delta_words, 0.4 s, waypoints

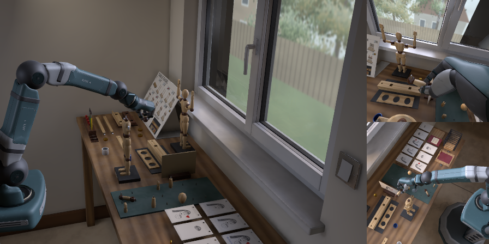R -141 705 1720, -6 86 51, 99 -3 16, 3, tips 15 34 125, 16 59 126, 7 44 65. Base. Camera 1004, 1 39 92, 100 -4 0

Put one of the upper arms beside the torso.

R left 85 up 9 away 42 ccw 9 tipleft 1 close 3t501508498i501493498m500500500
